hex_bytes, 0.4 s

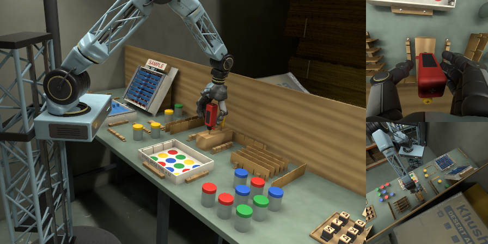R 170 510 1385, -6 99 9, -64 -11 76, 66, tips 0 -46 176, 30 44 178, 0 43 179, -30 44 178. Base. Camera 672, 2 37 93, 100 -6 0

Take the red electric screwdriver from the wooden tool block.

800800800800800800AC98008498018007AE80180079E8018007A2801800800800
